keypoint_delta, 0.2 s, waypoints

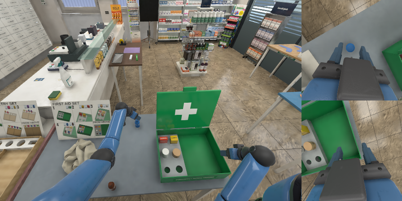R 433 673 290, 4 91 42, 100 0 -9, 62. L -115 740 609, 30 87 40, 81 0 -59, 54. Base. Camera 1647, 0 68 73, 100 0 0

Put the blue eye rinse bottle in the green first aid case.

R500500500 L499526500501499500501499500 B500500500
